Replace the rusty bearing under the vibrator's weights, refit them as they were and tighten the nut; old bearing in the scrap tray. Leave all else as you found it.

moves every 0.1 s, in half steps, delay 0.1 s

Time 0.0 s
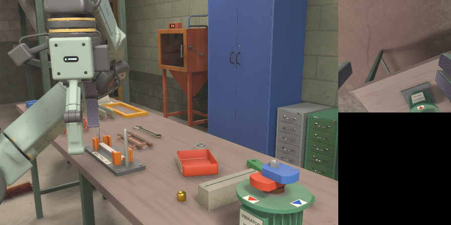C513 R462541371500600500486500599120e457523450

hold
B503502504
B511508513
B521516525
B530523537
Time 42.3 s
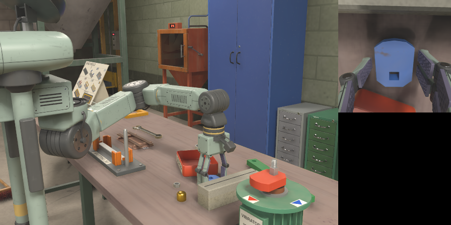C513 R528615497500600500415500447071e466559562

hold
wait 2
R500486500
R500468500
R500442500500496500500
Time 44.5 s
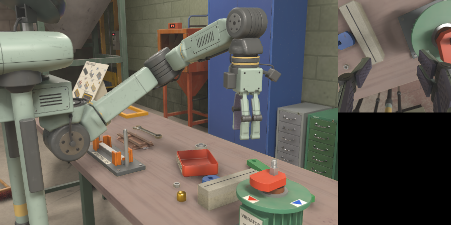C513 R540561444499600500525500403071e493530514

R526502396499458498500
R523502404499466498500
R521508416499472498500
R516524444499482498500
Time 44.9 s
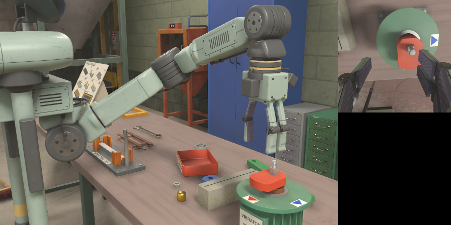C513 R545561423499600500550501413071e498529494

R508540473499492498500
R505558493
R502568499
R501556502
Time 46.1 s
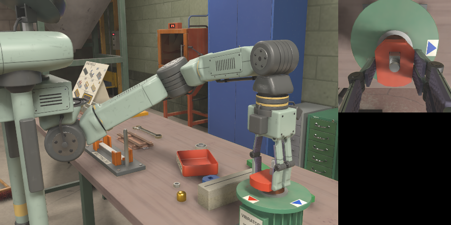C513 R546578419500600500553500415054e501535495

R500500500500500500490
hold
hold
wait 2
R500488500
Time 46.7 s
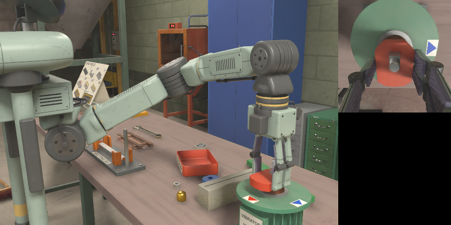C513 R546578419500600500553500415053e501535495

R500476500
R500464500
R498454501
R500448500
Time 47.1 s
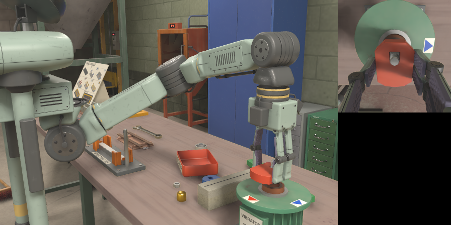C513 R546571419500600500553500415053e500532493

R500446500
R500454509
R500460525
R502476555
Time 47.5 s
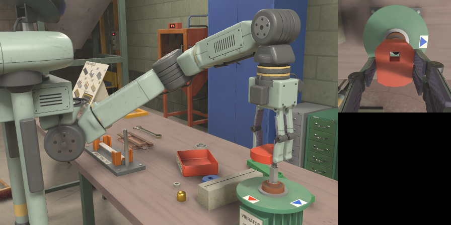C513 R546561421500600500553500415053e498529492

R503490582
R503496598
R503496607
R503496607
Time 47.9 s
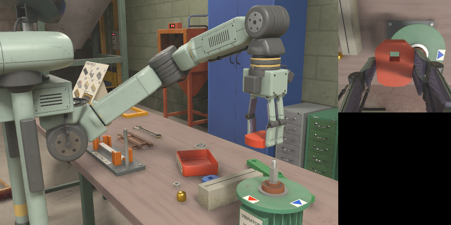C513 R547560442500600500553500415053e494527509

R503498607
R504498609e473512573
R505498611e471514570
R504498609
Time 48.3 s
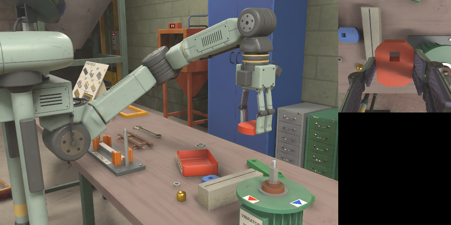C513 R548560466500600500553500415053e488530526

R504496606
R504496609
R504498606
R504498609
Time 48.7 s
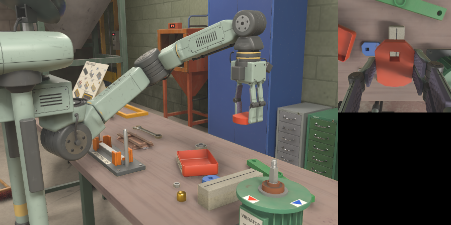C513 R549560490500600500553500415053e480531538

R503498607
R504498609
R504498606
R504498606
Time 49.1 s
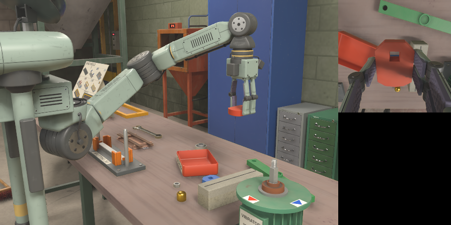C513 R550561513500600500553500415053e473534546

R504500609
R503512603
R502528601
R503546591
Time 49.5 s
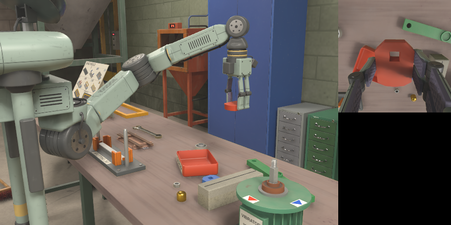C513 R551564537500600500553500415053e469537552

R503564582
R503582564
R502594546
R502598529
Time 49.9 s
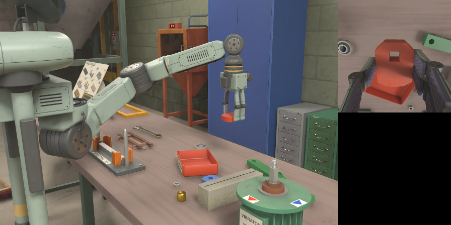C513 R552582552500600500553500415053e465546559

R500598516
R499602507e492558523
R499598503
R500578500
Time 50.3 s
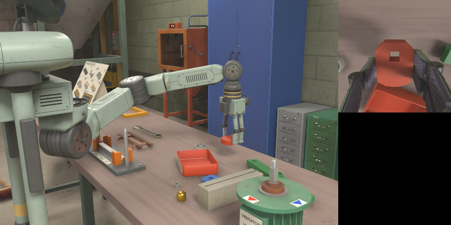C513 R552605554500600500553500415053e463558564

R499554498
R499536498
R500524500500500500518
R500510500
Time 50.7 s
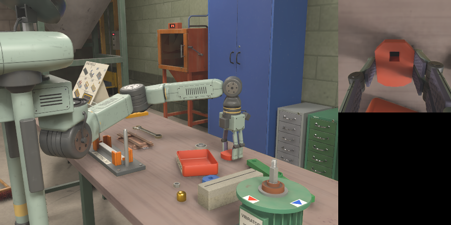C513 R552614554500600500553500415055e463563565

hold
hold
hold
hold
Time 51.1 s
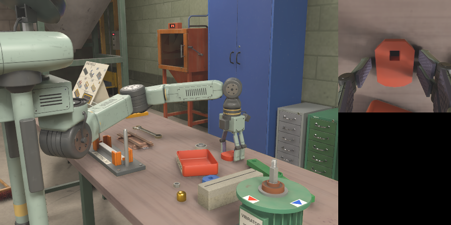C513 R552615554500600500553500415072e463563565

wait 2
R500486500500500500492
R500470500
R500444500
R500420500
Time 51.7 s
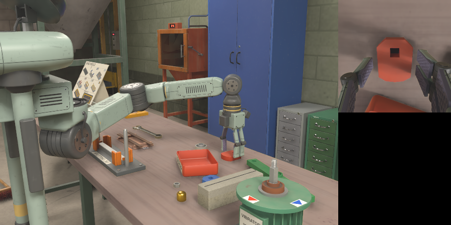C513 R552608554500600500553500415064e463560564

R501400497500502500500
R499396494500504500500
R499394485500506500500
R500396475
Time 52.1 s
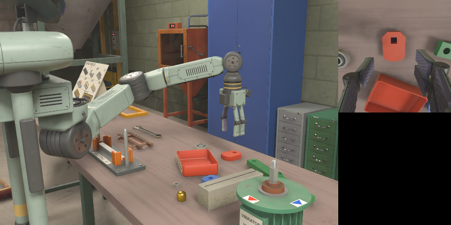C513 R551586552500600500551500414064e465548560

R500402457500504500500
R499412442500504500500
R500428423501504502500
R499446410500504500500
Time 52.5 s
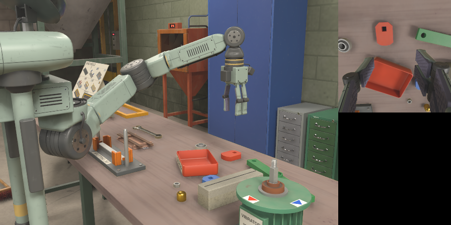C513 R551566540500600500548500412064e468538553

R500468402498504501500
R498480394498504501500
R499492392500504500500
R499498392500504500500e531498472
